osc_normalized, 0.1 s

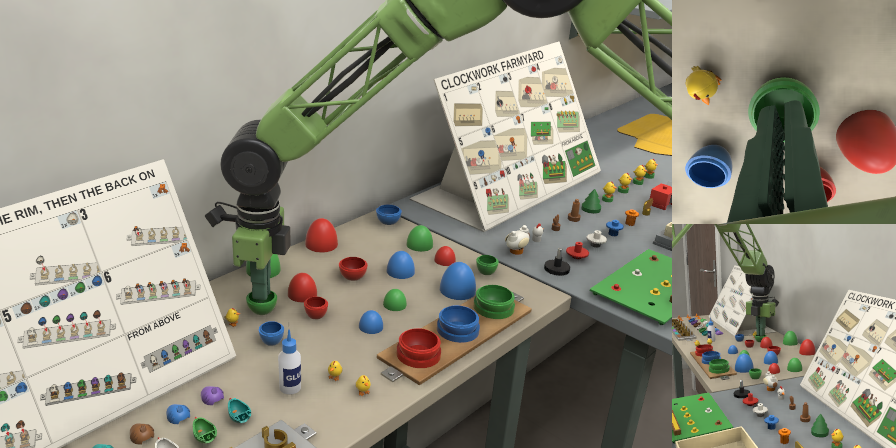R 974 83 21, 0 0 -100, 0 -100 0, 5. Base. Camera 636 1064 699, 19 -86 -47, -97 -22 1

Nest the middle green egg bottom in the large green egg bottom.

[0.000, -0.006, -0.008, 0.000, 0.000, 0.000, 0.86, 0.000, 0.000, 0.000]
